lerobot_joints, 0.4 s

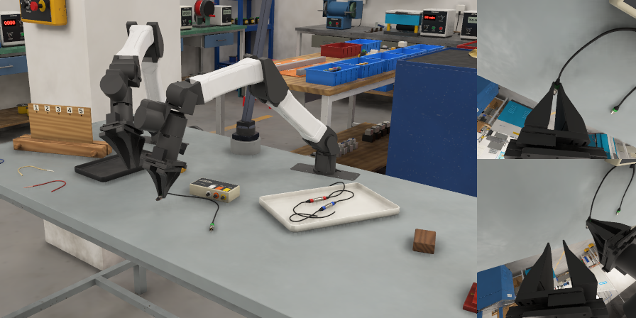R joints 23 26 85 35 82 20, 491 -71 86, 45 35 -82, -18 94 30, 24. L joints 27 50 52 57 94 36, 524 48 40, 34 -10 -93, -14 98 -16, 9. Camera 1588 839 564, -83 -45 -31, -48 88 1
{"right_j1.pos": 23.4, "right_j2.pos": 26.1, "right_j3.pos": 85.2, "right_j4.pos": 34.6, "right_j5.pos": 81.8, "right_j6.pos": 19.7, "right_grip.pos": 31, "left_j1.pos": 26.9, "left_j2.pos": 50.0, "left_j3.pos": 51.9, "left_j4.pos": 57.3, "left_j5.pos": 93.6, "left_j6.pos": 35.7, "left_grip.pos": 12}

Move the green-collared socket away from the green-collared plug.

{"right_j1.pos": 23.4, "right_j2.pos": 26.1, "right_j3.pos": 85.2, "right_j4.pos": 34.6, "right_j5.pos": 81.8, "right_j6.pos": 19.7, "right_grip.pos": 31, "left_j1.pos": 27.0, "left_j2.pos": 50.0, "left_j3.pos": 55.8, "left_j4.pos": 53.6, "left_j5.pos": 93.6, "left_j6.pos": 35.6, "left_grip.pos": 0}
